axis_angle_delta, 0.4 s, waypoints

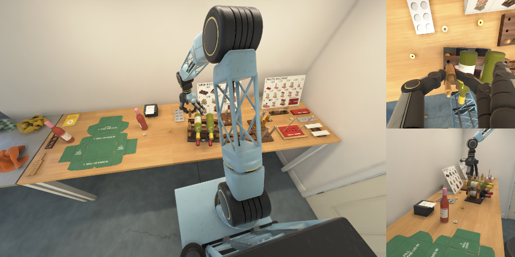R 714 45 240, -2 -8 -100, -26 -96 8, 18, tips 0 -22 175, 30 106 172, 0 19 177, -30 95 176. Base. Camera 15 186 922, 61 -14 -78, -23 -97 0

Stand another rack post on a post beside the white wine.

position: 0.0 0.0 -0.7; rotation: 0.78 -0.59 -0.19 0.2; gripper: 0.3; thumb: 0.0 1.8 -0.7; index: 0.0 0.2 -0.1; middle: 0.0 -2.7 -1.2; ring: 0.0 0.0 0.0
base: 0.0 0.0 0.0
